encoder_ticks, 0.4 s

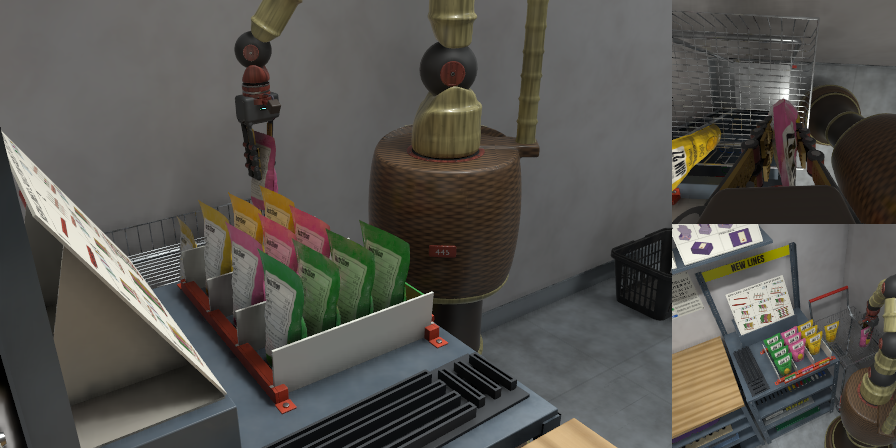R joints 81 -1 39 107 0 34 53, 95 -435 117, 0 -1 -100, -72 70 0, 28. Torso joints 259. Base. Camera 1493 -22 600, -90 -15 -40, -15 99 -3
2975,2040,2491,3270,2046,2433,2650,28,259,0,0,2048

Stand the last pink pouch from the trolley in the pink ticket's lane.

2820,1945,2446,3327,2048,2522,2803,27,259,0,0,2048
